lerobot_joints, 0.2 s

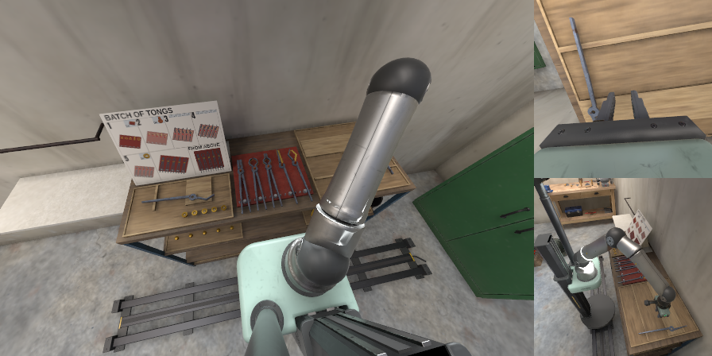R joints 33 44 -18 83 15 55 -51, 464 -423 86, -1 0 -100, 6 100 0, 28. Torso joints 508. Base. Camera 0 137 685, 52 -10 -85, -19 -98 0
{"j1.pos": 33.5, "j2.pos": 44.3, "j3.pos": -17.7, "j4.pos": 82.9, "j5.pos": 14.7, "j6.pos": 55.5, "j7.pos": -51.4, "grip.pos": 26, "t1.pos": 508.0, "forward.pos": 0.0, "left.pos": 0.0, "turn_left.pos": 0.0}

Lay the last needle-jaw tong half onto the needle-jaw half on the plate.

{"j1.pos": 37.9, "j2.pos": 50.1, "j3.pos": -17.1, "j4.pos": 72.4, "j5.pos": 14.9, "j6.pos": 59.8, "j7.pos": -53.3, "grip.pos": 26, "t1.pos": 508.0, "forward.pos": 0.0, "left.pos": 0.0, "turn_left.pos": 0.0}
